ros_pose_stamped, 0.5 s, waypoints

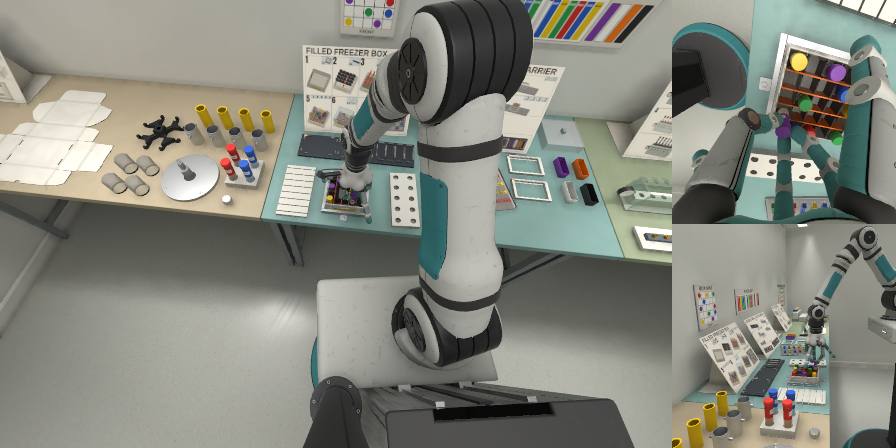R 494 106 99, 1 0 -100, 64 -76 0, 16, tips 0 -16 147, 101 -33 138, 9 13 147, -10 14 147, -106 -35 136. Base. Camera 5 185 855, 45 -2 -89, -5 -100 0
pose: {position: {x: 0.4944, y: 0.1058, z: 0.0987}, orientation: {x: 0.939, y: 0.343, z: 0.003, w: 0.001}}
gripper: {position: 0.0161}
thumb: {thumb_x: 0.0000, thumb_y: -0.0156, thumb_z: 0.1468}
index: {index_x: 0.1015, index_y: -0.0329, index_z: 0.1384}
middle: {middle_x: 0.0091, middle_y: 0.0129, middle_z: 0.1467}
ring: {ring_x: -0.0097, ring_y: 0.0137, ring_z: 0.1470}
little: {little_x: -0.1058, little_y: -0.0346, little_z: 0.1355}
base: {forward: 0.0000, left: 0.0000, turn_left: 0.000}

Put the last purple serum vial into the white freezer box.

pose: {position: {x: 0.4955, y: 0.1058, z: 0.0676}, orientation: {x: 0.939, y: 0.343, z: 0.006, w: 0.003}}
gripper: {position: 0.0011}
thumb: {thumb_x: 0.0000, thumb_y: -0.0110, thumb_z: 0.1444}
index: {index_x: 0.1014, index_y: -0.0328, index_z: 0.1385}
middle: {middle_x: 0.0073, middle_y: 0.0110, middle_z: 0.1454}
ring: {ring_x: -0.0068, ring_y: 0.0101, ring_z: 0.1448}
little: {little_x: -0.1071, little_y: -0.0349, little_z: 0.1348}
base: {forward: 0.0001, left: 0.0000, turn_left: 0.000}
